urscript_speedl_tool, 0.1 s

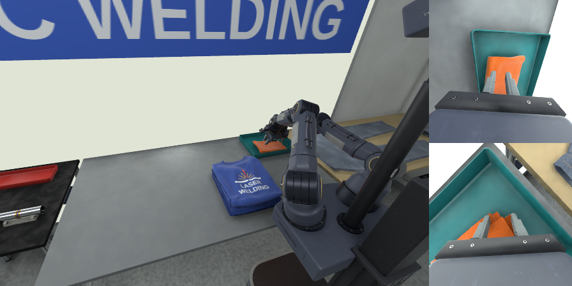R 509 783 1287, 9 91 40, 94 5 -33, 47. L 370 704 1137, -11 91 41, -22 -43 88, 21. Base. Camera 1614, 2 54 84, 100 -3 0

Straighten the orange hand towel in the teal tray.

speedl(in_tool([0.005, 0.005, 0.007, 0.00, 0.00, 0.00]), a=5) # right
rq_move(147) # right
speedl(in_tool([0.000, 0.000, 0.000, 0.00, 0.00, 0.00]), a=5) # left
rq_move(207) # left
set_base([0.000, 0.000, 0.00])
